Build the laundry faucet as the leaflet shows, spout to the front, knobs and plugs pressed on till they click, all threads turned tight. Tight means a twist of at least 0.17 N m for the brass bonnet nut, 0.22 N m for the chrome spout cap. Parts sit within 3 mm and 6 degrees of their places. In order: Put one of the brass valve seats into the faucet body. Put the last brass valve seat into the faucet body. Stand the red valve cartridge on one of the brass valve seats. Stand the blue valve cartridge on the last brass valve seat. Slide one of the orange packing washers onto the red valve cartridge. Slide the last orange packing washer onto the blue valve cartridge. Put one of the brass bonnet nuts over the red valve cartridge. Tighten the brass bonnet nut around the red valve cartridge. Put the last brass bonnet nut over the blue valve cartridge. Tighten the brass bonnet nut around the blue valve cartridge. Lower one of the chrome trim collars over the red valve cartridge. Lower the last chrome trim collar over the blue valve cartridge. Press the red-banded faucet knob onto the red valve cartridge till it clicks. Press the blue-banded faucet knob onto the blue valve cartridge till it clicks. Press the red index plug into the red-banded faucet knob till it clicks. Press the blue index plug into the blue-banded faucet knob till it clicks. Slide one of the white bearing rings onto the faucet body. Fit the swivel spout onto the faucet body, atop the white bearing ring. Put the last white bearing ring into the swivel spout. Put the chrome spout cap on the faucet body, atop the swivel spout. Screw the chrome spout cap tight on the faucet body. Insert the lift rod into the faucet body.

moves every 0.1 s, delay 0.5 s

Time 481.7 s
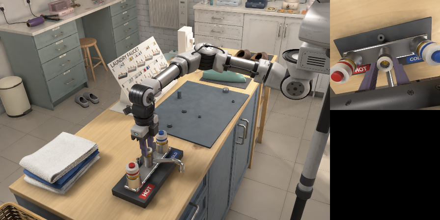C532 R471676467500600500550500587033e531615534

hold
R501501500
R501503500
R500504500
R500503500
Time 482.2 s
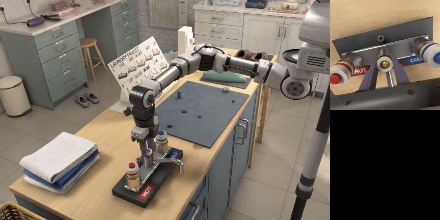C532 R471677467500600500549500587033e531616534

R500502499
R500502500
R500503500
R500503500
R500503500
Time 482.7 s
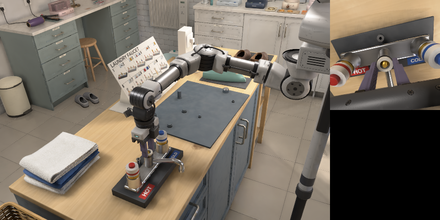C532 R471678467500600500549500587033e531617534

R500503500
hold
hold
R500501500500500500513
